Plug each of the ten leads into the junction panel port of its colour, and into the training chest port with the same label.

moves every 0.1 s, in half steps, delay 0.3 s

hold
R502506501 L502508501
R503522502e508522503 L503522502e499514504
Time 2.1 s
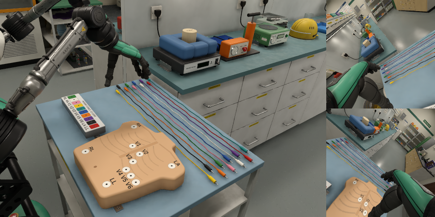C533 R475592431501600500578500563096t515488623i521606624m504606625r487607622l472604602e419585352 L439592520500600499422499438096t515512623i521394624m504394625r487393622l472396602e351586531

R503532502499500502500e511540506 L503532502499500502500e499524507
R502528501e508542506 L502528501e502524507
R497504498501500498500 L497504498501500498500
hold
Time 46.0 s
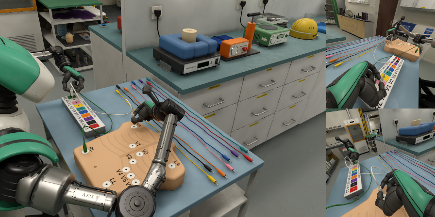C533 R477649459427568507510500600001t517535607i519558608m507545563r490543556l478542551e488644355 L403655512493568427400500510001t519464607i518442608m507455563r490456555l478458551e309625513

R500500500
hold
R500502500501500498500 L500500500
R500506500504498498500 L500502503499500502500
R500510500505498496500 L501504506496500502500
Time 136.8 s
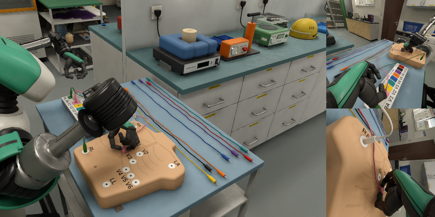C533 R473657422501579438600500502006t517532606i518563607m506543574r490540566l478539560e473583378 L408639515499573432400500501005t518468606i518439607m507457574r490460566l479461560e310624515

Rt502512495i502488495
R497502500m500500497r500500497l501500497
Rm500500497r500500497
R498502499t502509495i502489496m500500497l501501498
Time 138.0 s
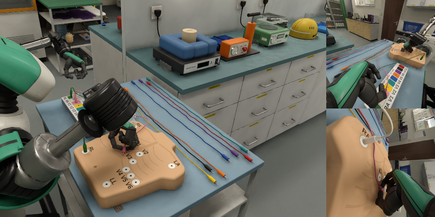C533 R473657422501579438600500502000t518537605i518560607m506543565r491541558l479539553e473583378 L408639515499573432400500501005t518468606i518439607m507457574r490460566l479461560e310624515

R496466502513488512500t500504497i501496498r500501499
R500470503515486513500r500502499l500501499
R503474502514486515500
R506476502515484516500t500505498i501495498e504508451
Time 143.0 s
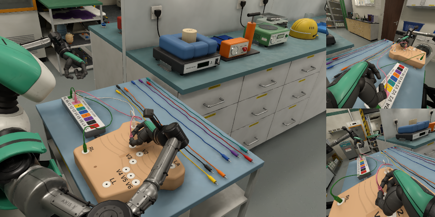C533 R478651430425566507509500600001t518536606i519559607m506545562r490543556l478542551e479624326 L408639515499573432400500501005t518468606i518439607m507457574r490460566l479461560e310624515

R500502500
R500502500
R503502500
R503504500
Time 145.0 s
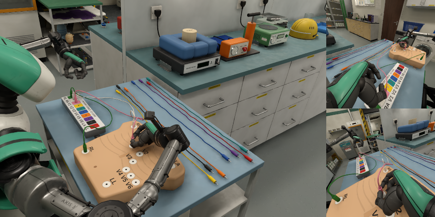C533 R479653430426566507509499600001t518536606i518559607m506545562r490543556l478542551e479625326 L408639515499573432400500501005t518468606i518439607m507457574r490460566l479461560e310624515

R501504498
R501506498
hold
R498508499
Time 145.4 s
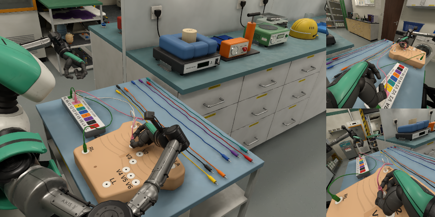C533 R479653430426566507509499600001t518536606i518559607m506545562r490543556l478542551e479625326 L408639515499573432400500501005t518468606i518439607m507457574r490460566l479461560e310624515

hold
R500506497
R501506498
hold
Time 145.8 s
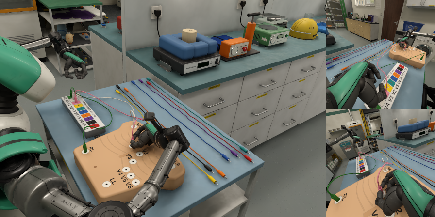C533 R479654430426566507509499600001t518536606i518559607m506545562r490543556l478542551e479625326 L408639515499573432400500501005t518468606i518439607m507457574r490460566l479461560e310624515

hold
R500500500500500500500
hold
hold
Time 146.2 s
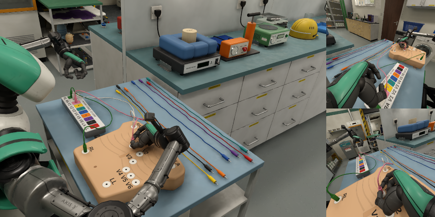C533 R479654430426566507509499600001t519536606i518559607m506545562r490543556l478542551e479625326 L408639515499573432400500501005t518468606i518439607m507457574r490460566l479461560e310624515

hold
Rt501519488
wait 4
R500500500t500511494i502490495
Rt500501500i500499500
Rt500499500i500501500
Rt500498500i500502500
R504490498499500494500
R514468498498500486500
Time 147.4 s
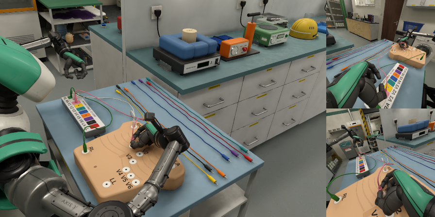C533 R479654430426566507509499600001t519536607i518559607m506545562r490543556l478542551e479625326 L408639515499573432400500501005t518468606i518439607m507457574r490460566l479461560e310624515

R516460499497500483500m500499502r500499502l500499501
R508476499497500490500m500499506r500498504l500499503
Rt499499500m500500507r500497505l501498506
Rm500500506r500499506l500500504
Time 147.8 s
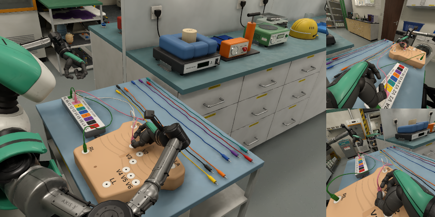C533 R482650429430571507509500600004t518534607i518561607m506545562r490543556l478542551e479623326 L408639515499573432400500501005t518468606i518439607m507457574r490460566l479461560e310624515

Rt499503500i500496501m500500506r500499507l501499506
Rt500504498i500496499r500500504l501499503
Rt500501500i500499500m500500503r500500502l501499503
Rt500501499i500497499m500500501l500500501
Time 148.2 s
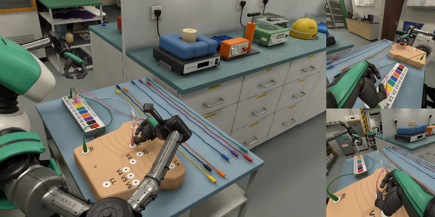C533 R482649429432573506509500600004t518533607i518561607m506544570r490540561l478540556e479623327 L408639515499573432400500501005t518468606i518439607m507457574r490460566l479461560e310624515

Rt501508495i502491495m500500498r500500498l500500498
Rt500501500i500499500m500500501r500500501l501500500
Rt501504499i501496499m500500499r500500499l500500499
Rt499497503i499504503m500500501r500500501l500500501
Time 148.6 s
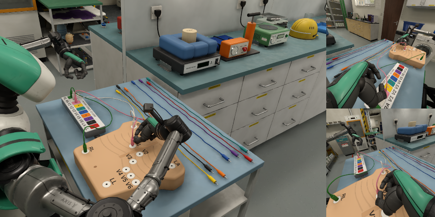C533 R482649429432573506509500600000t518537605i519556607m506543574r490540566l479539559e479623327 L408639515499573432400500501005t518468606i518439607m507457574r490460566l479461560e310624515

hold
hold
R489500502
R479502505
R483510503
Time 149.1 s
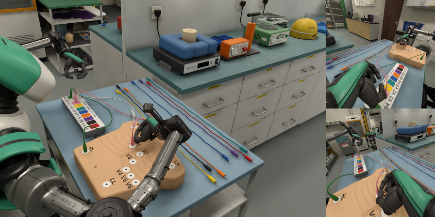C533 R482649429432573506509500600000t518538606i519556608m507543574r490540566l479539559e479623327 L408639515499573432400500501005t518468606i518439607m507457574r490460566l479461560e310624515

R494518501
R500522500
R501524498
R501528498
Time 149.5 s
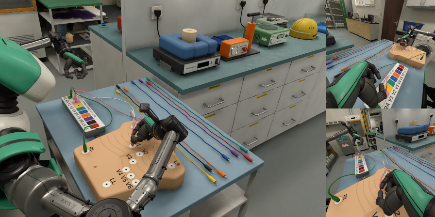C533 R479650430432573506509500600000t517537606i519557608m507543574r490540566l479539559e479624326 L408639515499573432400500501005t518468606i518439607m507457574r490460566l479461560e310624515

R501528498
hold
R501524498t498502500i500499500
Rt499507498i501494498m500500497r500500498l500501498
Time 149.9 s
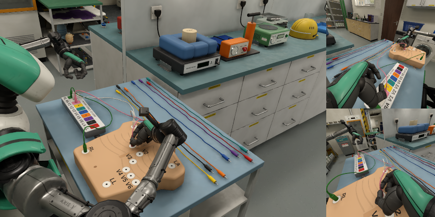C533 R479652430432573507509500600000t519537605i519556607m507543574r490540566l479539559e479624326 L407639515499573432400500501005t518468606i518439607m507457574r490460566l479461560e310624515

Rt499512495i501490496r500500497l501500497
R501520498t500514494i502488495r500500498l501500498
R503512500t499510496i501492497l501500500
R501502498t498502499i500499500m500500502r500500502l500500502
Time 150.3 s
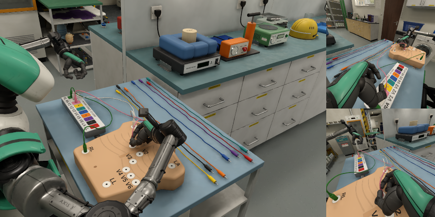C533 R479652430432573507509499600000t520537604i519556605m507543572r490540564l479539557e479624326 L407639515499573432400500501005t518468606i518439607m507457574r490460566l479461560e310624515

R501492498t498496501i499505502
R503482500498502499500t498495502i499506502m500500502r500500502l500500502 L502496501503498500500
R513462499496504492500t498494502m500500502 L504484508509496501500
R525448496492508484500t500498501 L509474519518494506500
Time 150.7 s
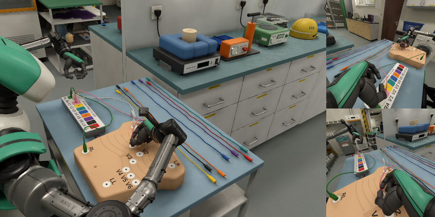C533 R479652430432573506509500600000t519537605i519557606m507543572r490540565l479539558e479624326 L408640515499573432400500501005t518468606i518439607m507457574r490460566l479461560e310624515

R542444493488512479500e502468507 L516472529527492507500
R554450490486514475500 L522476534531492508500
R561462485484516471500 L534482532534490508500
R564478480484516471500 L542490528536488509500
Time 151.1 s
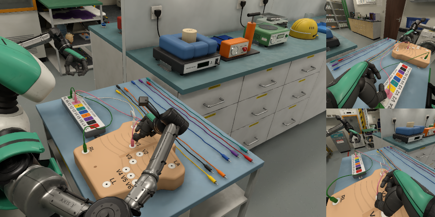C533 R485642429440580506515505599006t518532607i518562608m507543574r490540566l479539559e479620327 L410635520499581441400497497005t518468606i518439607m507457574r490460566l479461560e314625517

R565486476484516471500 L544496525537488510500
R564492473484516471500 L547500524537490510500
R564494473484516471500 L547502524536490509500
R563496474485516469500 L547506524536488509500
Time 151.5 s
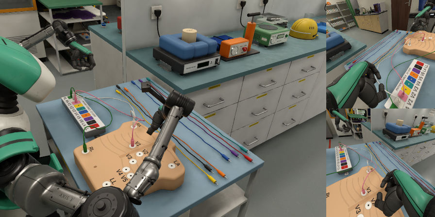C533 R498637426456590502527511596005t518532607i518562608m507543574r490540566l479539559e479617328 L417634526497592461401493489005t518468606i518439607m507457574r490460566l479461560e322627522

R559502476485516469500e497488500 L545512523536488509500
R558510478484516471500e497488500 L543516519536490509500
R554518480484516471500e499492502 L540524520537490510500
R550524482484516471500 L540530520537490510500
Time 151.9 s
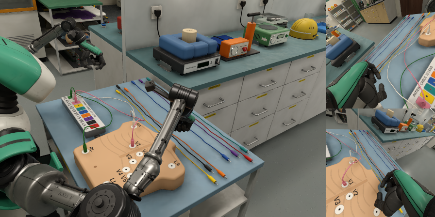C533 R514636419479598495543514589005t518532607i518562608m507543574r490540566l479539559e479614328 L428635533492599489403490477005t518468606i518439607m507457574r490460566l479461560e337629527

R548530485484516471500 L539536518536490509500
R547536487484516471500 L537540517536490509500
R544542487484516471500 L535546516536490509500e533506502
R540546490485516469500 L535550516536490509500e532506501
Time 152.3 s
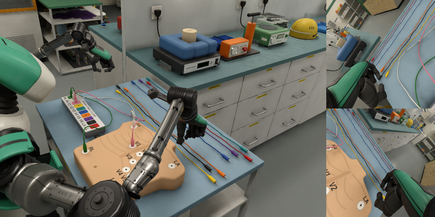C533 R525640415496599486555514582005t518532607i518562608m507543574r490540566l479539559e479613329 L435640538485598512406490469005t518468606i518439607m507457574r490460566l479461560e344630529

R538550488485516469500 L535552516536490509500
R540550490484516471500 L534554515536490509500
R540550490484516471500 L534552515533490509500
R539548491486514472500 L533550516531490508500
